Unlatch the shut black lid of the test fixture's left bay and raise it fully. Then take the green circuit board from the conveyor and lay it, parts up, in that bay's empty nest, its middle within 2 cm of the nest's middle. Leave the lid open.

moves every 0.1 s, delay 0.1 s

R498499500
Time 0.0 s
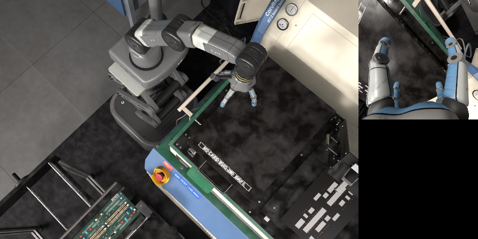C575 R550765353500600500569500573126t500427623i572500623m500572623r428500623e501738390

R495500494500500498500
R491502484499500496500
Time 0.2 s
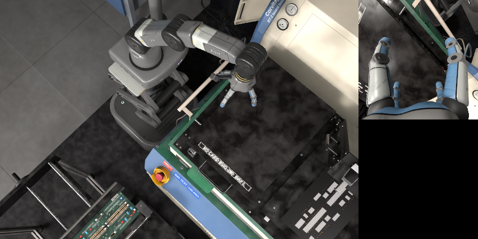C575 R550765352501600500569499573126t500427623i572500623m500572623r428500623e500738389

R484503473498500493500
R477505464497500491500
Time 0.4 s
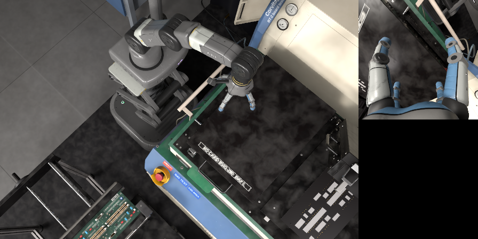C575 R547766346506600499568497573126t500427623i572500623m500572623r428500623e497736389

R472506461496501490500
R469507462495502491500
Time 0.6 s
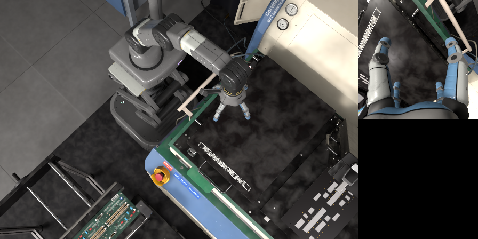C575 R542768337514599496568493573126t500427623i572500623m500572623r428500623e491734388

R466506465494503491500
R464506467493503491500
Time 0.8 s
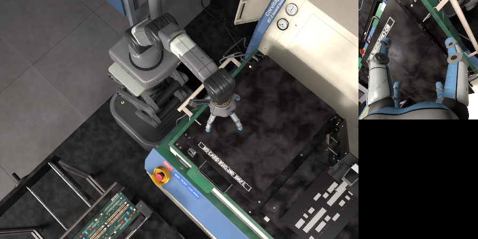C575 R535770329520598492569491571126t500427623i572500623m500572623r428500623e486732388

R462506469492504493500
R460506472491505494500
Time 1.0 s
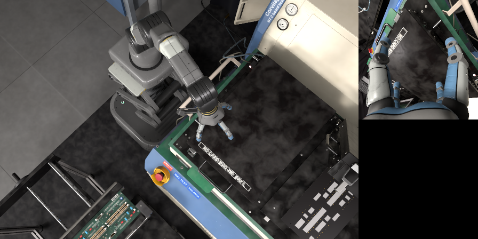C575 R529771323525596488570491571126t500427623i572500623m500572623r428500623e483731388

R458506475491505494500
R456506478490505495500
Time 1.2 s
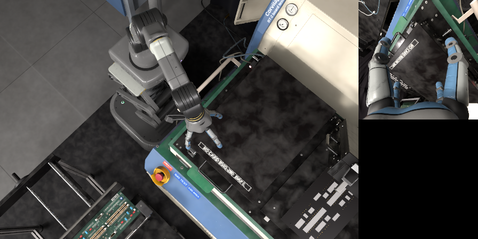C575 R520772317529594481573492568126t500427623i572500623m500572623r428500623e478729390

R456506481490506497500
R456505485491507498500
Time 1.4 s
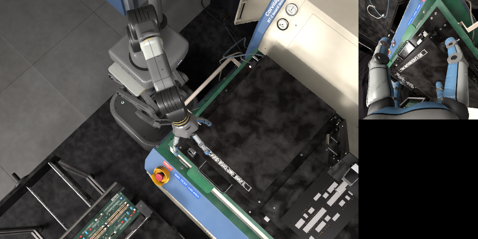C575 R508774311531590471576495565126t500427623i572500623m500572623r428500623e472727394

R463504489492506499500
R472503493494505500500
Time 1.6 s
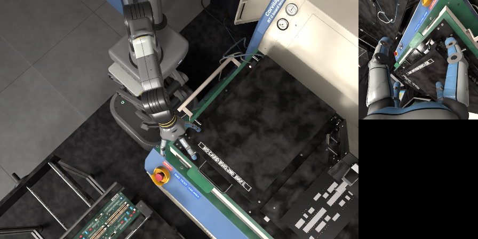C575 R500775308531588464579498562126t500427623i572500623m500572623r428500623e470726396

R483502497496503500500
hold
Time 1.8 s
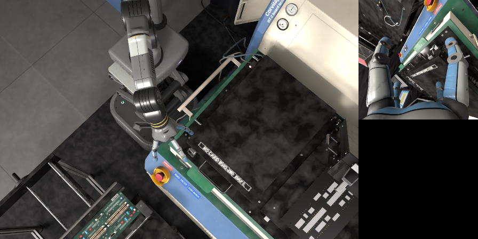C575 R496776307530587461580499560126t500427623i572500623m500572623r428500623e469725397

hold
hold
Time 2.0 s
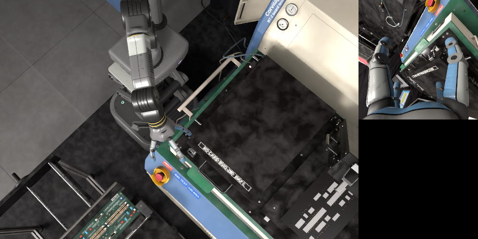C575 R496776307530586460580500560126t500427623i572500623m500572623r428500623e469725398

hold
hold
R499498500
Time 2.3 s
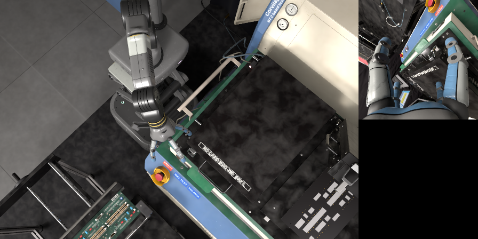C575 R496776307530587460580500560126t500427623i572500623m500572623r428500623e469725398

hold
hold
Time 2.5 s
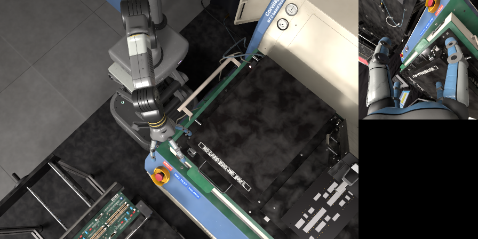C575 R496776307530587460580500560126t500427623i572500623m500572623r428500623e469725398

R498500501
R495503500498503503500
R491506498496506506500
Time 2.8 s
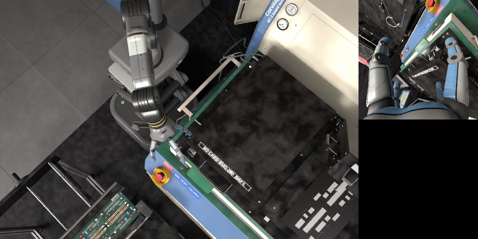C575 R495776307529587459581501559126t500427623i572500623m500572623r428500623e469725398

R487508496494507509500
R485510495491508511500
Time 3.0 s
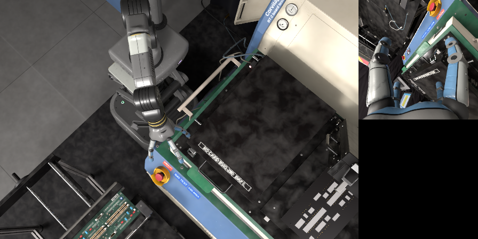C575 R493778306522586455583507555126t500427623i572500623m500572623r428500623e469725400

R486509494488507511500
R487506494486505511500
